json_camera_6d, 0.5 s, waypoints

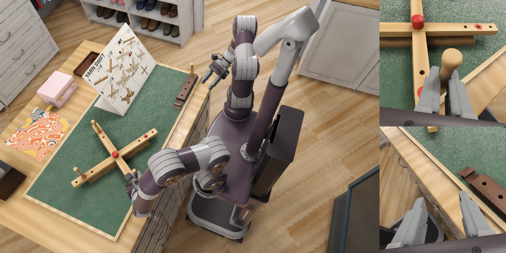R 89 -218 1364, -62 73 27, -60 -67 43, 46. L -229 212 1136, -28 -35 90, 93 -34 16, 13. Base. Camera 1214, -3 -51 -86
{"right": {"position": [0.089, -0.218, 1.364], "rotation": [-0.494, -0.108, -0.863, -0.605, -0.670, 0.430], "gripper": 0.046}, "left": {"position": [-0.229, 0.212, 1.136], "rotation": [-0.245, -0.876, -0.415, 0.928, -0.336, 0.161], "gripper": 0.013}, "base": [0.000, 0.000, 0.000]}

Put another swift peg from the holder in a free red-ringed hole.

{"right": {"position": [0.089, -0.219, 1.364], "rotation": [-0.499, -0.102, -0.861, -0.597, -0.679, 0.426], "gripper": 0.046}, "left": {"position": [-0.239, 0.215, 1.135], "rotation": [-0.245, -0.876, -0.415, 0.928, -0.336, 0.161], "gripper": 0.000}, "base": [0.000, 0.000, 0.000]}
